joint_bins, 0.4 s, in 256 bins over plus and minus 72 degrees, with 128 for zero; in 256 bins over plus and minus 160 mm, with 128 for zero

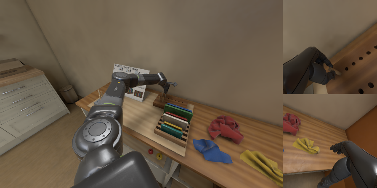R joints 111 49 -92 108 -106 79 -119, 503 -190 312, 0 0 -100, 100 0 0, 96, tips 15 -12 123, 21 106 124, 4 106 125, -13 107 122, -28 104 102. L joints 85 65 -97 66 66 -40 41, 584 569 114, 10 4 -99, -90 -42 -10, 2, tips 15 -35 124, 16 -58 126, 6 -45 62, -10 -43 56, -22 -42 51. Torso joints 325. Base. Head 60 36. Camera 46 77 612, 40 70 -59, 86 -51 -2

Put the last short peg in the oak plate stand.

128 128 128 128 128 128 128 255 128 128 128 128 128 128 128 128 128 128 128 128 128 128 128 128 128 128 128 128 128 128 24 128 133 128 127 123 128 128 128 130 128 129 129 128 129 129 128 128 128 128 128 128
